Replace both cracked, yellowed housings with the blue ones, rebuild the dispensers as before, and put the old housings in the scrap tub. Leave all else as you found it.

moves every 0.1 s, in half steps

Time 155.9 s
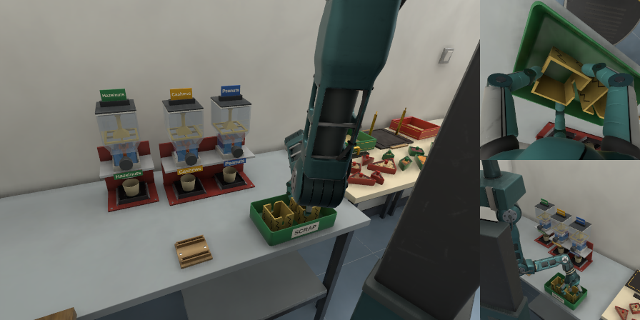C529 R560636425500600500408500460075t500459651i542524652m458524652e539567354

Rt500498500m499501500
Rt500498500i501501500m499501500
Rt500497500i502501500m499501500
Rt500493500i505503500m496503500
Rt500491501i506503500m494503500
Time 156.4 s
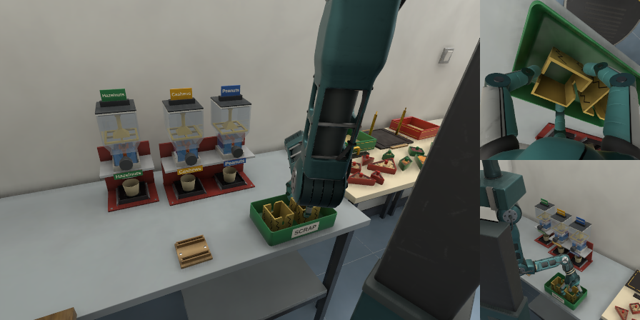C529 R560636425500600500408500460082t500455651i545526652m455526652e539567354

Rt500492501i503502500m496502500
Ri499500500m499500500
Rm502499500
hold
hold
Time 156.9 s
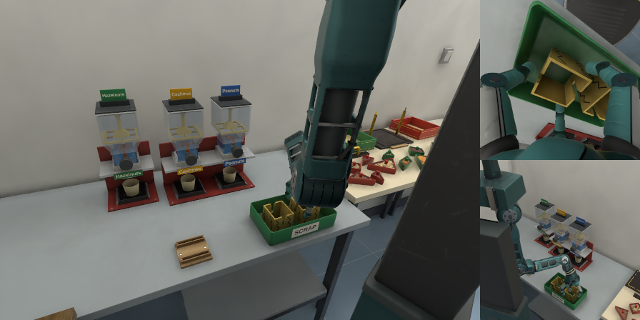C529 R560636425500600500408500460091t500447652i547527652m453527652e539567353

R500482500t500495500i503502500m497501500
R500462500t500497500i502501500m498501500
R500438500t500492500i507504500m494504500
R500422500t500488500i510506500m490506500
R498410501t500484500i514508500m486508500
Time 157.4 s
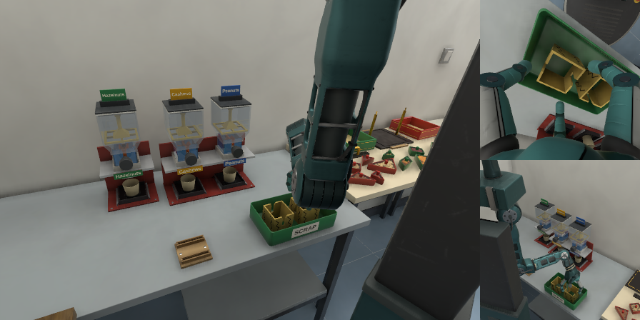C529 R560625425500600500408500460105t500439653i553530653m447530653e538567352

R500406500t500483500i515509500m484509500
R500406500t500484500i516509500m484509500
R500412500t500488500
R498430501
R499450498
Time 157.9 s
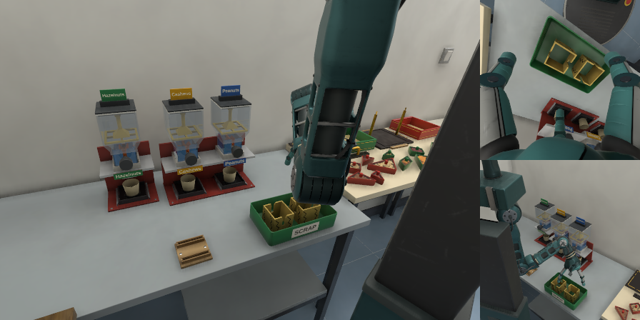C529 R560602425500600500408500460148t500416653i573542653m427542653e539567356

R500474500
hold
R500500500
R500500500
hold
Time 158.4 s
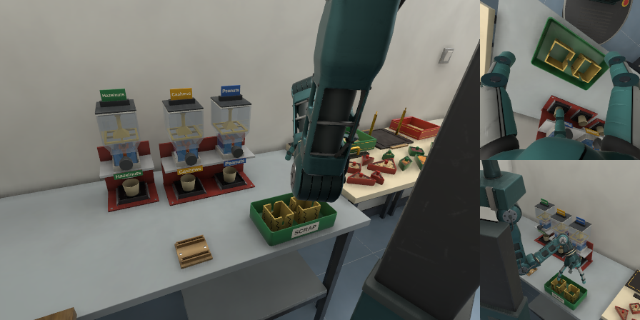C529 R560599425500600500408500460148t500415653i573542653m427542653e539567358

hold
hold
hold
hold
hold
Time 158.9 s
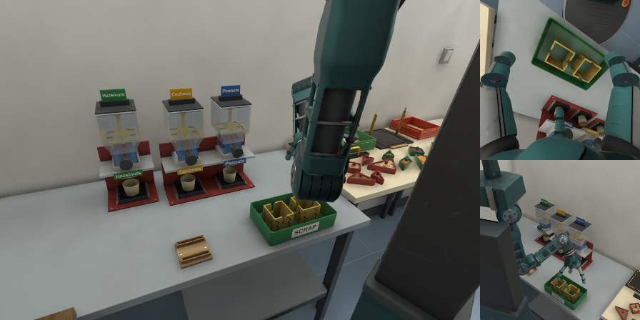C529 R560599425500600500408500460148t500415653i573542653m427542653e539567358

done
